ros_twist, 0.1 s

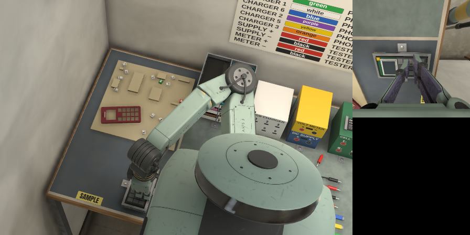R 261 267 42, 0 0 -100, -100 1 0, 9. Base. Camera -330 93 1525, 50 9 -86, 26 -97 5

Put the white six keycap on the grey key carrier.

twist: {linear: {x: 0.000, y: 0.000, z: -0.006}, angular: {x: 0.00, y: 0.00, z: 0.00}}
gripper: {position: 0.008}
cmd_vel: {linear: {x: 0.000, y: 0.000}, angular: {z: 0.00}}
